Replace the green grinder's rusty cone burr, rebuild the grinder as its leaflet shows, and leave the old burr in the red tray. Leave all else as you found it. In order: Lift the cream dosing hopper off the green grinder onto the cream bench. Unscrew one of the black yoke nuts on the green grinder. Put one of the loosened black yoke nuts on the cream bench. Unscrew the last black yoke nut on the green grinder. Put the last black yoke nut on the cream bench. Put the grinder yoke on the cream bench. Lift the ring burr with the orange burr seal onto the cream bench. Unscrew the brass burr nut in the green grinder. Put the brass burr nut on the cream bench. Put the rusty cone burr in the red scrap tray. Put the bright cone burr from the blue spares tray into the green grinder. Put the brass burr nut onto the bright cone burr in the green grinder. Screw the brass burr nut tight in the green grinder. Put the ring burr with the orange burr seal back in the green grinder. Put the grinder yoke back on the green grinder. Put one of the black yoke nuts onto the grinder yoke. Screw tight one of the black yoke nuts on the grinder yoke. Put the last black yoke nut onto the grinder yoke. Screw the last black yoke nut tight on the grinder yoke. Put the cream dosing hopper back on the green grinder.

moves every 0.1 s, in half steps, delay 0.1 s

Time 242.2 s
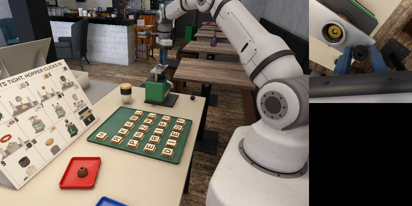C528 R512580516500600500444500583032e547498433

R500500500500382500500
R500500500500382500500
R500498500500382500500
R500498500500400500483
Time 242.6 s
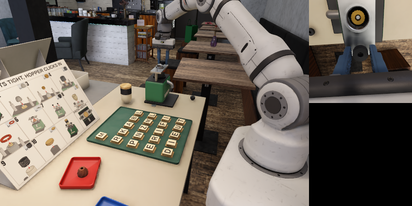C528 R512580516500600500400500508032e547499433

R502500501500446500500
hold
hold
hold
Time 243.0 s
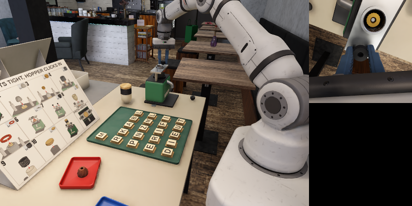C528 R512580516500600500401500485025e547499433

hold
R500500500500518500500
R500500500500564500500
R500500500500602500500
R500500500500616500500
